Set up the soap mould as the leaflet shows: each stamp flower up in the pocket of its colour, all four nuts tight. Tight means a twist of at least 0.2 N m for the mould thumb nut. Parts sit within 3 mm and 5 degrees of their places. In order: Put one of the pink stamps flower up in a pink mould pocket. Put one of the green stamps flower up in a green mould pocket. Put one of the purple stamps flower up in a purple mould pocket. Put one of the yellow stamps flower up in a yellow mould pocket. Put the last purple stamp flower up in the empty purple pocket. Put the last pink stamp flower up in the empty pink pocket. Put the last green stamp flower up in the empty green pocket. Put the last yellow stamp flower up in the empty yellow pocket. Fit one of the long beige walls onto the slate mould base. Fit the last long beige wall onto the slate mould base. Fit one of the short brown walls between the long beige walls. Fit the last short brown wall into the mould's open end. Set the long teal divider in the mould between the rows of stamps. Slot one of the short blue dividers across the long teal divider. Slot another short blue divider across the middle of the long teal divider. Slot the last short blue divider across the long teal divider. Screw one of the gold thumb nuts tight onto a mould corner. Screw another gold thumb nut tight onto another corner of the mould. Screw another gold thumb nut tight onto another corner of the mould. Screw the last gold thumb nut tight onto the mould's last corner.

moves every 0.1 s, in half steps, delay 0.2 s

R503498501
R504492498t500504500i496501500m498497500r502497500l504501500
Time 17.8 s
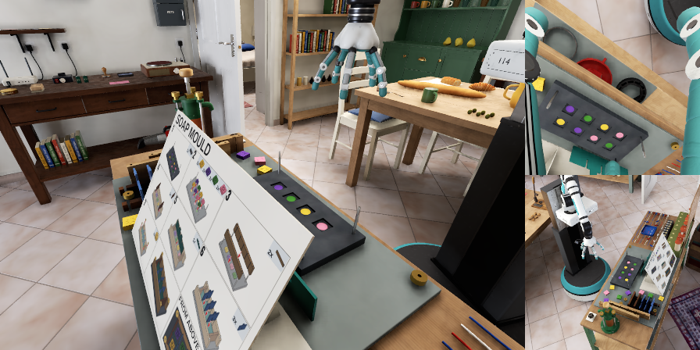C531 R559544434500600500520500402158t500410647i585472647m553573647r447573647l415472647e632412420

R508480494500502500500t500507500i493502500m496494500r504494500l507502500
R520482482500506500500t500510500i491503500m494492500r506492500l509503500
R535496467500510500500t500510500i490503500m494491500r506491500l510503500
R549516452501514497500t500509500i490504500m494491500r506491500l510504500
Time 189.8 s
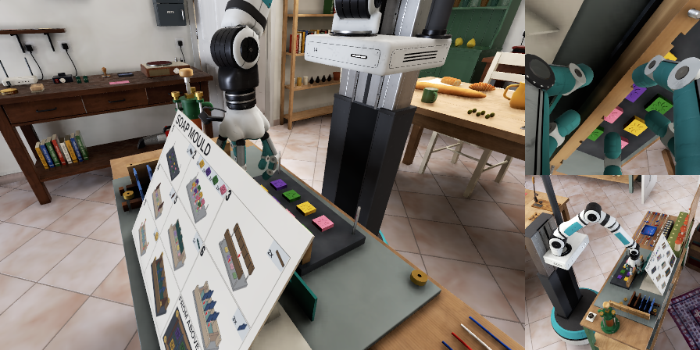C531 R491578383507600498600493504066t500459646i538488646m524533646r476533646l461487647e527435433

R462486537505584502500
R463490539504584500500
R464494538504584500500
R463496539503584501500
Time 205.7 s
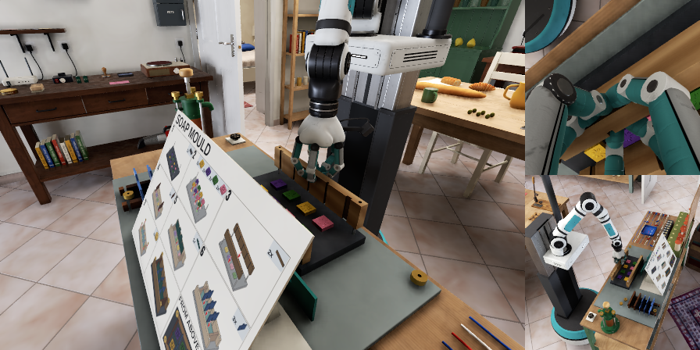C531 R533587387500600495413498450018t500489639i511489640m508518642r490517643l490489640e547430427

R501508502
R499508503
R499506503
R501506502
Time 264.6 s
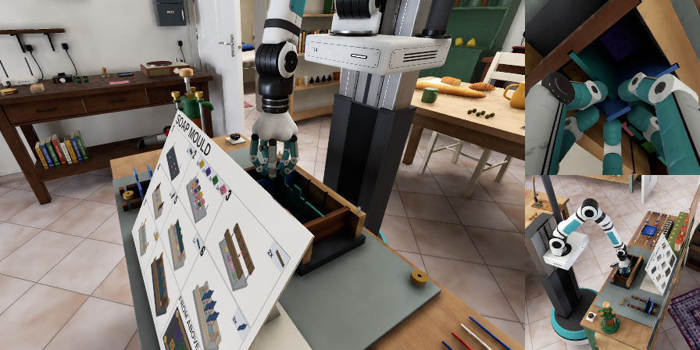C531 R507586394500600494547495412028t500479646i521494647m513518647r487518647l480494646e533431434

R494450505500512500500t500491500i509497500m505508500r495507500l491497500
R480446509501524497500t500490500i510497500m506509500r494508500l490497500
R454452514501536497500m504506500
R429462517501548497500t500496500
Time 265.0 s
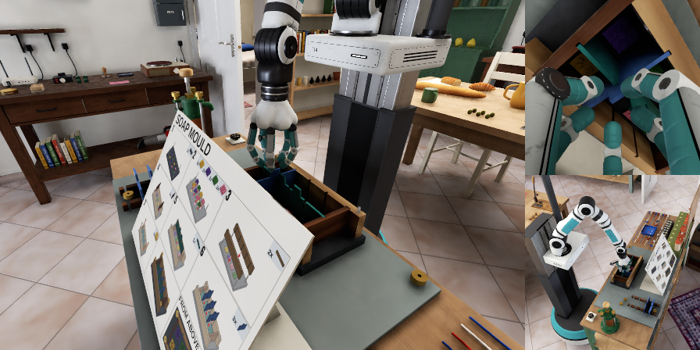C531 R504575395500600494536495407046t500469647i529491647m518525647r482525647l471491647e536425439

R410478519501554497500i501499500
R398490517502556499500
R394498517502556499500
R393502515501556497500
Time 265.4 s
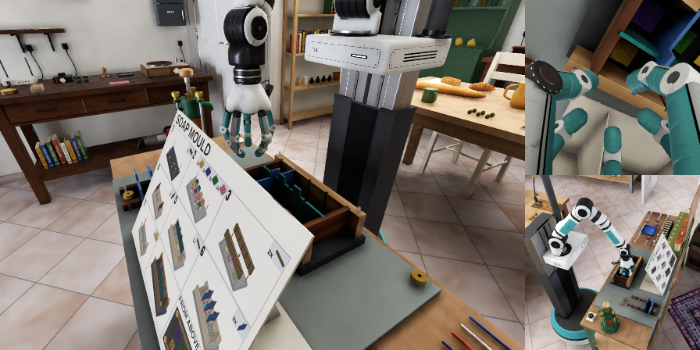C531 R483571398499600495495495400051t500466647i532489647m519527647r481527647l468490647e529426444

R393508515502556499500
R394512513502554499500
R394514513500552500500
R394516513500552500500
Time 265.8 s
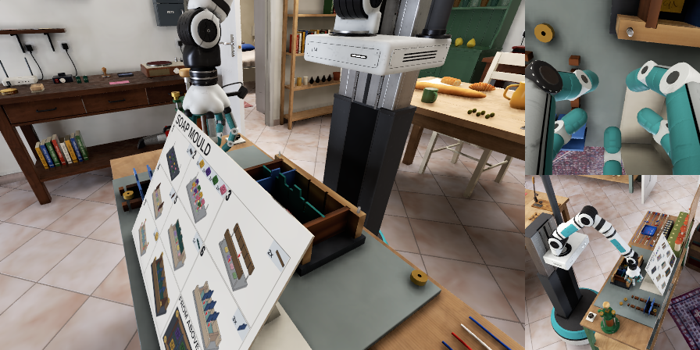C531 R463573401500600497459497409051t500466647i532489647m519527647r481527647l468490647e517435445

R395518510502550499500
R397520509502550499500
R408518510503546501500
R422516511503538501500
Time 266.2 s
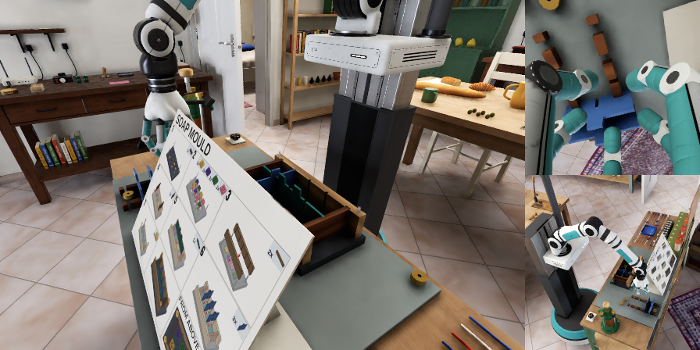C531 R436578403500600499424499435051t500466647i532489647m519527647r481527647l468490647e505449445

R444512507501528502500
R463508506500518500500
R484502503500508500500
hold
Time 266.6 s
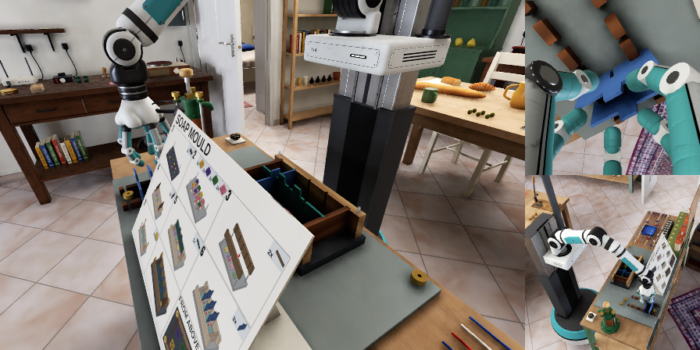C531 R426581404501600500414500449051t500466647i532489647m519527647r481527647l468490647e499460446

R501498502499500503500
hold
hold
R501510502t500503500i498501500m499498500r501498500l502501500
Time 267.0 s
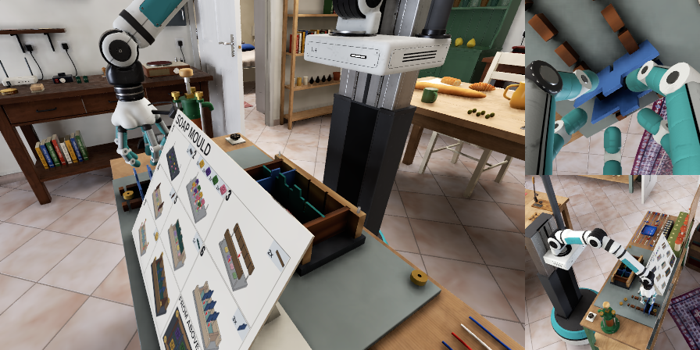C531 R425581404500600500413500450051t500466647i532489647m519527647r481527647l468490647e499461446

R501522502t500506500i495502500m497495500r503495500l506502500
R503532501i495502500
R501532502t500506500i495502500m497496500r504495500l506502500
R502526504t500506500i495502500m496495500r504495500l506502500
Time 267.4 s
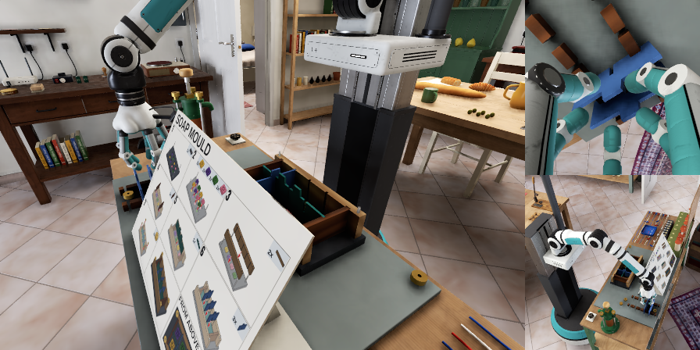C531 R425587404500600500413500450041t500472647i528491647m517523647r483523647l473491647e498464445

R501516502500500500500t500506500i495502500r504495500l506502500
Rt500506500i495502500m496495500r504495500l506502500
Rt500506500i494502500m496495500r504495500l506502500
Rt500506500i494502500m496495500r504495500l506502500
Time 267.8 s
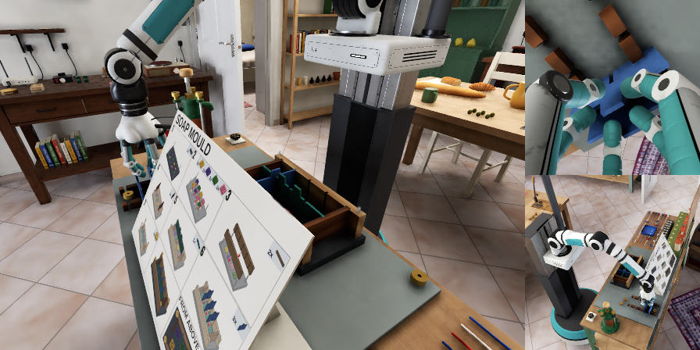C531 R425590404500600500413500450028t500479647i522493647m513518647r487518647l479493647e497467445

Rt500506499i494502499m496495499r504495499l506502499
Rt500506499i494502499m496495499r504494499l507502499
Rt500506500i494502500m497495500r504495500l506502500
Ri499500500m497496500r500499500l501500500
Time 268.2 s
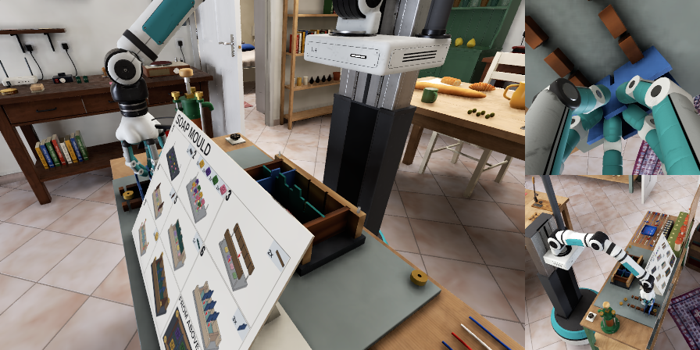C531 R425590404500600500413500450016t500485646i517495647m510514647r491513647l484495647e497467445

Rt500504500i500500499m500500499r500500499l500500499
Rt500505500
Rt500505500
Rt500505500
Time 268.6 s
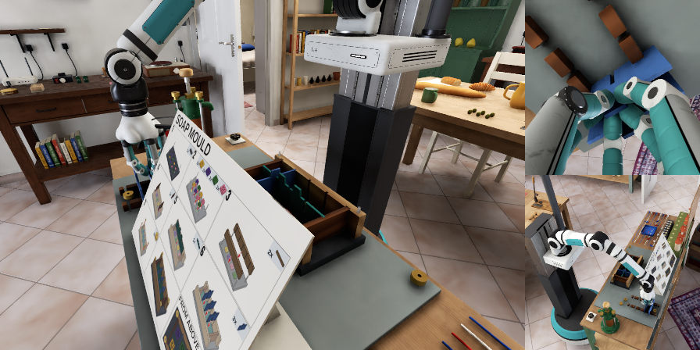C531 R425590404500600500413500450011t500492647i517494647m509513647r491513647l485494647e497467445

Rt500503497i494503497m496494497r504494496l507503496
Rt500514489i478508486m486480486r514480485l523508485
Rt500524479i465512471m479470470r521469470l536512470
Rt500527476i464513467m477467464r523467464l538514464
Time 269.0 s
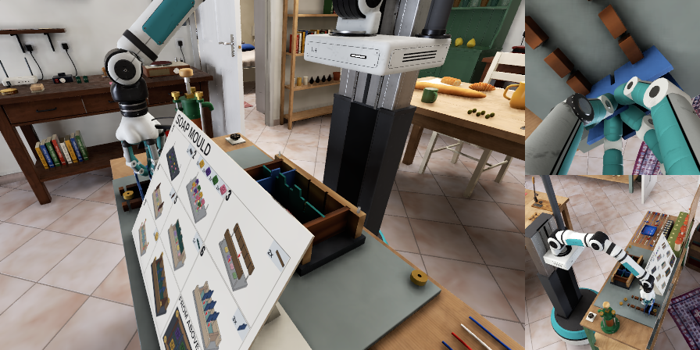C531 R425590404500600500413500450004t500495645i512495644m507511645r494511645l488495645e497467445

Rt500526478i466513467r521468465
Rm479468466
Rt500525479i467512468
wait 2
R501480502
R501460502
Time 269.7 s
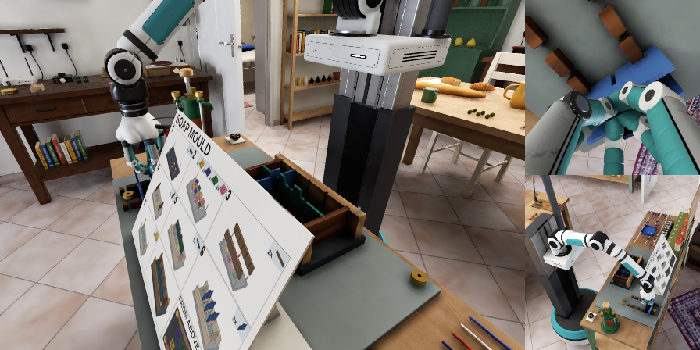C531 R425590404500600500413500450003t500496644i510495643m506510645r495510645l490495644e497467445

R502436504m479468465r520467465
R505416502
R511400500500496500500
R519394498500490500500
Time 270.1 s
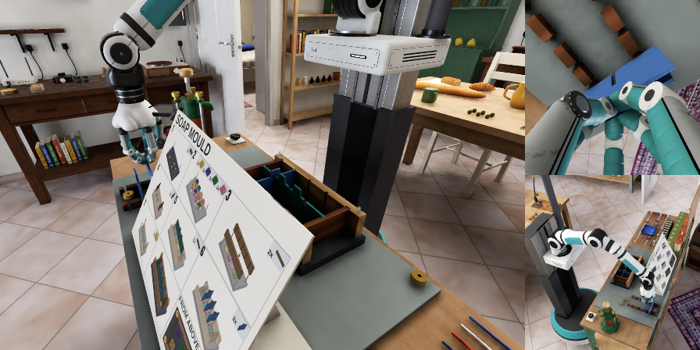C531 R425577404500600500413500450003t500496644i510495643m506510645r495510645l490495644e500458446

R531396495499482498500
R542404490499476498500
R554416489499472498500
R564428487500468500500t500524480m480467465r519466465
